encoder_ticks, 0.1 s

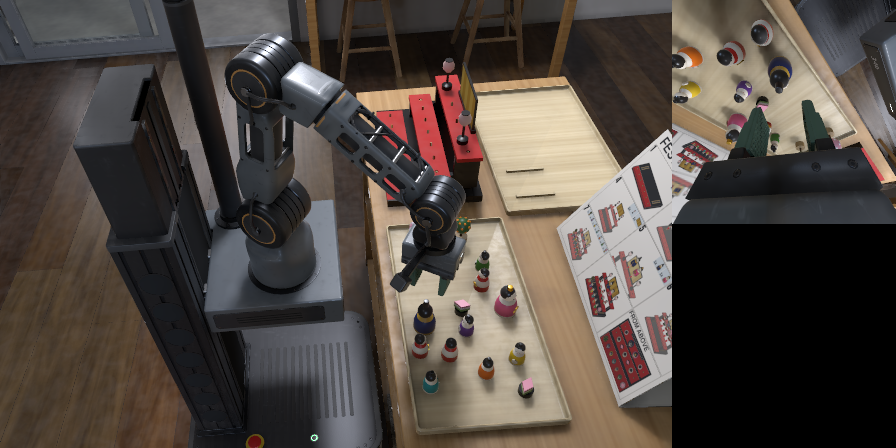R joints 32 -1 125 0 56 89, 339 -174 127, 0 1 -100, -85 52 1, 43. Torso joints 349. Base. Camera 175 -831 962, 0 70 -72, 100 -6 -6
2414,2041,3473,2052,2683,3062,43,349,0,0,2048

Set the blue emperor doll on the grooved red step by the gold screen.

2437,2063,3477,2045,2656,3083,43,349,0,0,2048
